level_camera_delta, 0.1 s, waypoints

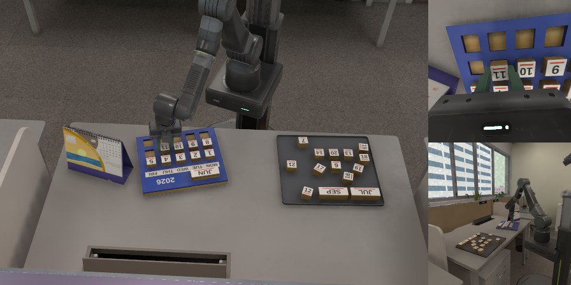R -166 1394 1217, -9 99 6, 98 8 20, 32. Base. Camera 1448, 1 75 66, 100 -1 0

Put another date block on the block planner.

R498506501495500493468 B500501500
